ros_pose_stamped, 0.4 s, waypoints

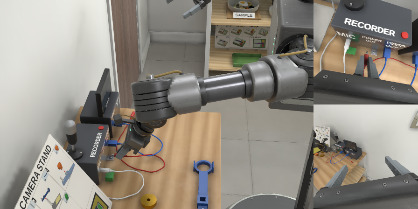R 476 -347 314, 73 57 -38, 66 -74 15, 110. L 577 220 56, 55 5 -83, 8 -100 0, 11. Camera 241 1253 1042, 16 -79 -59, -98 -18 -2
right_pose: {position: {x: 0.4760, y: -0.3467, z: 0.3137}, orientation: {x: -0.760, y: -0.335, z: -0.539, w: 0.138}}
right_gripper: {position: 0.1100}
left_pose: {position: {x: 0.5765, y: 0.2197, z: 0.0560}, orientation: {x: -0.956, y: -0.038, z: -0.291, w: 0.012}}
left_gripper: {position: 0.0111}

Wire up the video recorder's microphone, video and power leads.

right_pose: {position: {x: 0.4754, y: -0.3467, z: 0.3139}, orientation: {x: -0.760, y: -0.334, z: -0.540, w: 0.138}}
left_pose: {position: {x: 0.5835, y: 0.2192, z: 0.0503}, orientation: {x: -0.956, y: -0.038, z: -0.292, w: 0.011}}
left_gripper: {position: 0.0000}
